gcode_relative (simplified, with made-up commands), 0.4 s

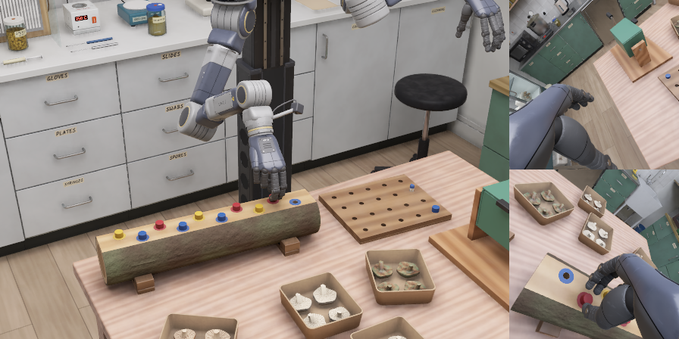R 532 -333 997, 0 0 -100, 98 -20 1, 20, tips 15 29 124, 24 64 125, 6 64 126, -10 42 57, -21 41 52. L 458 319 1237, 0 0 -100, -100 0 0, 96, tips 15 12 123, 21 -106 124, 4 -106 125, -13 -107 122, -28 -104 102. Base. Camera 1801 -1053 1915, -76 40 -51, 47 88 -1

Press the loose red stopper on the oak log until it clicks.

T1 G91 G1 X17.1 Y-3.7 Z4.2 A0.0 B0.0 C0.0 S22.5
T1 M100 (index) 0.0 1.0 -0.1
T1 M100 (middle) 0.0 1.4 -0.1
T1 M100 (ring) 0.2 -1.3 5.4
T1 M100 (little) -0.7 -0.9 5.2
T2 G91 G1 X0.1 Y0.3 Z-0.1
